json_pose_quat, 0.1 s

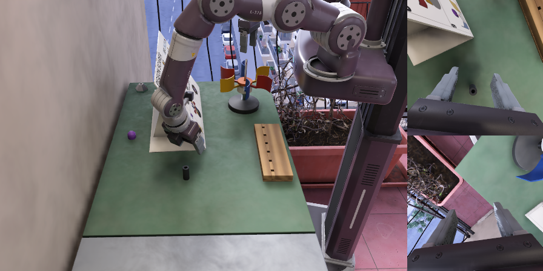R 342 -338 161, 0 1 -100, 35 94 1, 70. L 418 293 107, -12 -40 -91, -95 31 -1, 63. Base. Camera 165 1091 781, 20 -77 -61, -97 -25 -1
{"right": {"position": [0.342, -0.338, 0.161], "rotation": [0.003, -0.177, -0.984, -0.003], "gripper": 0.070}, "left": {"position": [0.418, 0.293, 0.107], "rotation": [0.169, 0.572, -0.792, 0.130], "gripper": 0.063}, "base": [0.000, 0.000, 0.000]}

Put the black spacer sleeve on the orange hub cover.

{"left": {"position": [0.424, 0.326, 0.090], "rotation": [0.165, 0.573, -0.793, 0.124]}}
